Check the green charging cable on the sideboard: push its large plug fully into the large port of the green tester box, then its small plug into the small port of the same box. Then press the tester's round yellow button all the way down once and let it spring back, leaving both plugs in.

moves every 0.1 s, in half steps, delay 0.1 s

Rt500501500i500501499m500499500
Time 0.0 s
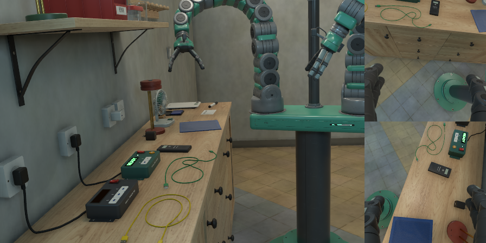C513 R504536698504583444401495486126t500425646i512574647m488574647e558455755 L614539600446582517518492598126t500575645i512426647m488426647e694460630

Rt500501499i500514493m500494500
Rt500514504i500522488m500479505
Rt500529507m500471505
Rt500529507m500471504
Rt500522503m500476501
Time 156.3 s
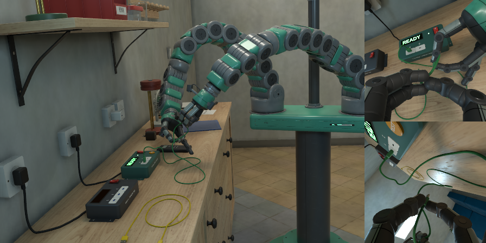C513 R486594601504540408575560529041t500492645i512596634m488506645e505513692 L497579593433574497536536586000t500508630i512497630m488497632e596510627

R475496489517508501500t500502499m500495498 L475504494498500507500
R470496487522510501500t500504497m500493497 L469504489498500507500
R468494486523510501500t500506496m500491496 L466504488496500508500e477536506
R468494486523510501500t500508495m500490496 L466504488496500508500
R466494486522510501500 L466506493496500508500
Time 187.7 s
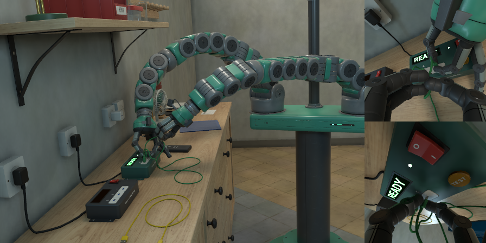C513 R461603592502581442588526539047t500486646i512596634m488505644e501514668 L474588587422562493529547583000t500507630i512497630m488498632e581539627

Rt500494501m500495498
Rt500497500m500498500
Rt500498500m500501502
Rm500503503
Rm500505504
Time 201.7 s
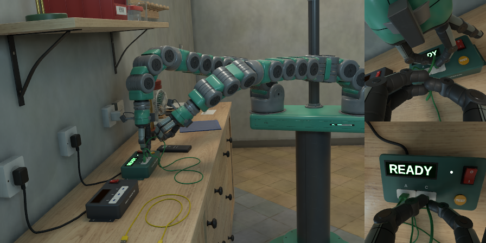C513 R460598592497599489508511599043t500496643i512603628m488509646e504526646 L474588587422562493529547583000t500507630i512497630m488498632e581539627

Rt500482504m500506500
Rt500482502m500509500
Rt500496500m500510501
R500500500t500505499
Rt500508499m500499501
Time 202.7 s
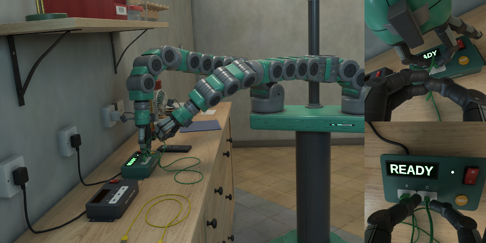C513 R460598591497599489508511599056t500486645i512603628m488514646e504526646 L474588587422562493529547583000t500507630i512497630m488498632e581539627

R500492500
hold
hold
hold
Rt500507499m500493499
hold
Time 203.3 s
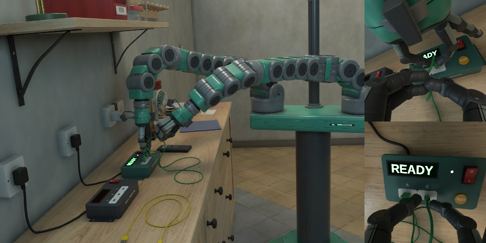C513 R460597591497599489508511599055t500486645i512603628m488513646e504526646 L474588587422562493529547583000t500507630i512497630m488498632e581539627

hold
Rt500502500
Rm500497499
Rm500495499
Rm500493499
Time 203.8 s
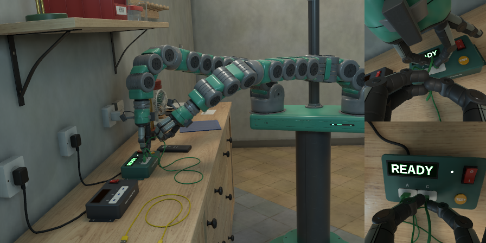C513 R460597591497599489508511599047t500492645i512603628m488508646e504526646 L474588587422562493529547583000t500507630i512497630m488498632e581539627

Rm500492499
Rm500492498
Rm500492496
Rm500493495
Rm500494494
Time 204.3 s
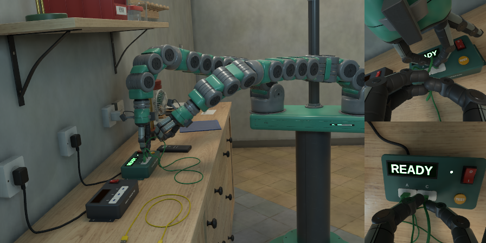C513 R460597591497599489508511599047t500490645i512603628m488505646e504526646 L474588587422562493529547583000t500507630i512497630m488498632e581539627

Rm500497495
Rm500499497
R500500500t500503499m500501499
Rm500501501
Rm500502503
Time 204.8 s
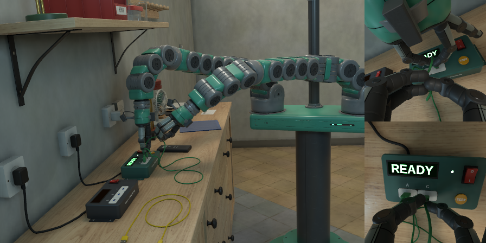C513 R460597591497599489508511599045t500492645i512603628m488506643e504526646 L474588587422562493529547583000t500507630i512497630m488498632e581539627

Rm500500504
Rm500498504
Rm500499503
hold
Rm500501501
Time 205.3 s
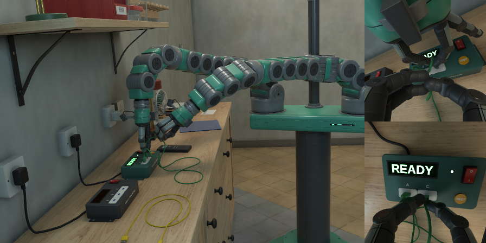C513 R460597591497599489508511599046t500491645i512603628m488505647e504525646 L474588587422562493529547583000t500507630i512497630m488498632e581539627

Rm500503499
Rm500505497
Rm500508498
Rm500506497
Rm500501499
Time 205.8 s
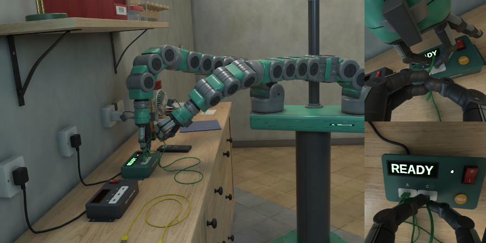C513 R460597591497599489508511599046t500494644i512603628m488510645e504526646 L474588587422562493529547583000t500507630i512497630m488498632e581539627

Rm500497501
Rt500502499m500492499
Rm500492499
hold
Rm500492498
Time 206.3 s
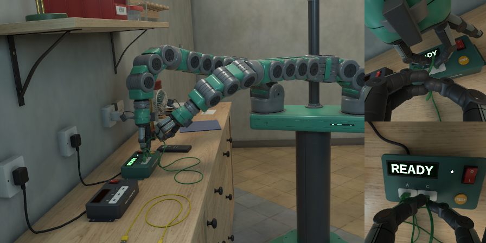C513 R460597591497599489508511599045t500494644i512603628m488508645e504526646 L474588587422562493529547583000t500507630i512497630m488498632e581539627

Rm500488496
Rm500485493
Rm500483491
Rt500505498m500483490
Rt500510494m500483489
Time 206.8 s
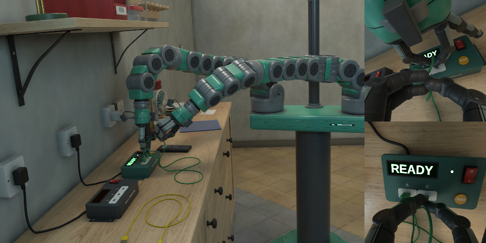C513 R460597591497599489508511599044t500492645i512603628m488503644e504526646 L474588587422562493529547583000t500507630i512497630m488498632e581539627

Rt500515490m500485489
Rt500517489
Rt500517489m500493495
Rt500506497m500499500
Rt500502500m500502502
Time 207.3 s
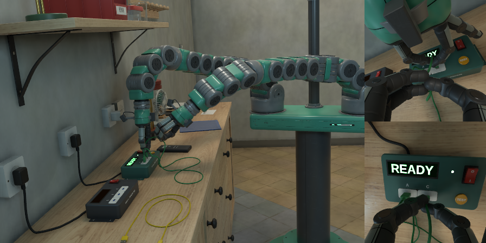C513 R460598591497599489508511599037t500497642i512603628m488500640e504526646 L474588587422562493529547583000t500507630i512497630m488498632e581539627

R500496500t500500501
R500496500t500501500m500503502
R500496500t500502499
Rt500502498m500503502
hold
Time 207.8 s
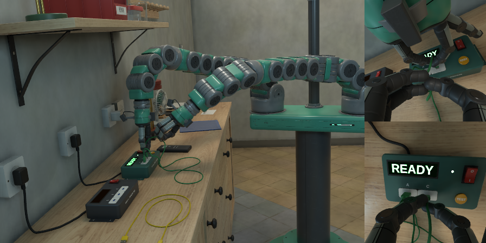C513 R460597591497599489508511599039t500496643i512603628m488501642e504526646 L474588587422562493529547583000t500507630i512497630m488498632e581539627

Rm500502501
hold
Rt500496501m500509505
Rm500511506
Rm500516508
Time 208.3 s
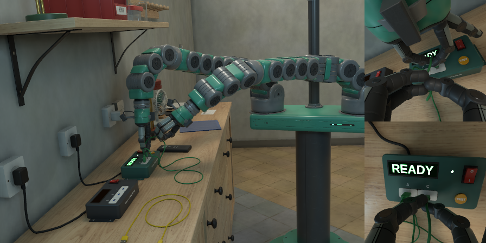C513 R460597591497599489508512599040t500495643i512603628m488500642e504526646 L474588587422562493529547583000t500507630i512497630m488498632e581539627

Rm500523508
Rt500498500m500520506
Rm500502500
Rm500492497
Rt500498501m500489496
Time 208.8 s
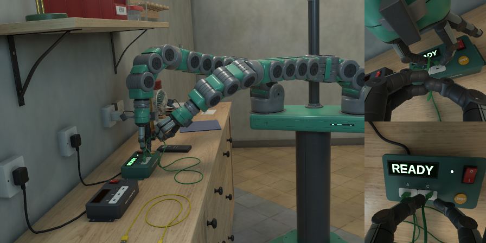C513 R460597591497599489508511599052t500492644i512603628m488519650e504526646 L474588587422562493529547583000t500507630i512497630m488498632e581539627

Rt500497502
hold
hold
Rm500499500
hold
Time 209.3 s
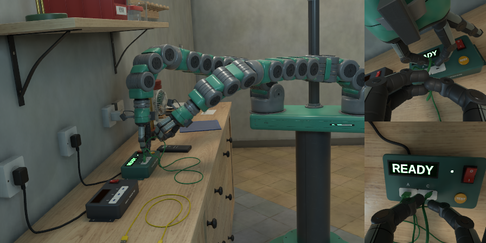C513 R460597591497599489508511599050t500490645i512603628m488510647e504525646 L474588587422562493529547583000t500507630i512497630m488498632e581539627

Rt500493500m500506500
hold
hold
hold
hold
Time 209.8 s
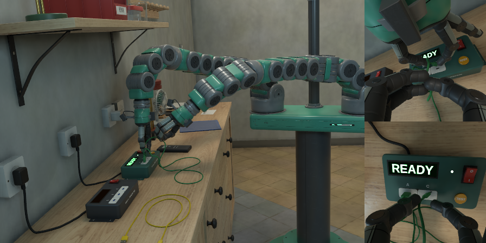C513 R460597591497599489508511599058t500484645i512603628m488515646e504526646 L474588587422562493529547583000t500507630i512497630m488498632e581539627

hold
hold
hold
hold
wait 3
R500502500
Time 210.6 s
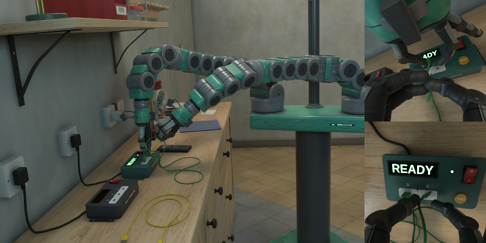C513 R460597591497599489508511599059t500484645i512603628m488516647e504526646 L474588587422562493529547583000t500507630i512497630m488498632e581539627

hold
R500502500
hold
hold
hold
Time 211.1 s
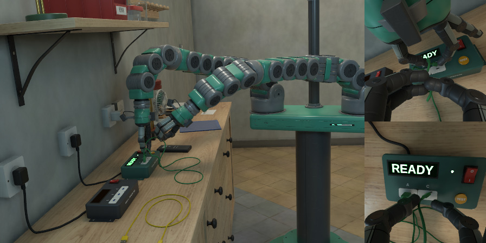C513 R460597591497599489508511599059t500483645i512603628m488516647e504526646 L474588587422562493529547583000t500507630i512497630m488498632e581539627

hold
L502496499
L506490500
L509486501
L511486501
L515490499
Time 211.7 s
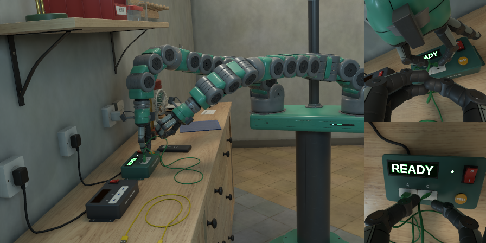C513 R460597591497599489508511599059t500483645i512603628m488516647e504526646 L475585587421561493529547583000t500507630i512497630m488498632e582536627

L516490499
L516490497
L514492497
L513496500
L509498501
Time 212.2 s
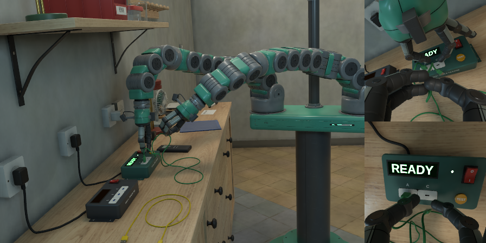C513 R460597591497599489508511599060t500483645i512603628m488516647e504526646 L479583587421561493529547583000t500507630i512497630m488498632e585530627

hold
hold
hold
hold
hold
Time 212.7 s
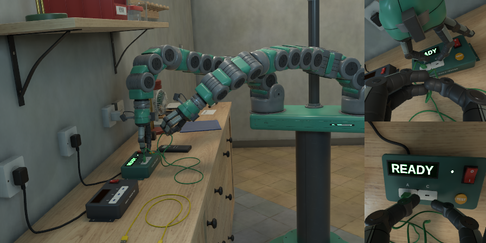C513 R460597591497599489508511599060t500483645i512603628m488516647e504526646 L480583587422562493529547583000t500507630i512497630m488498632e586528627

hold
hold
hold
hold
hold
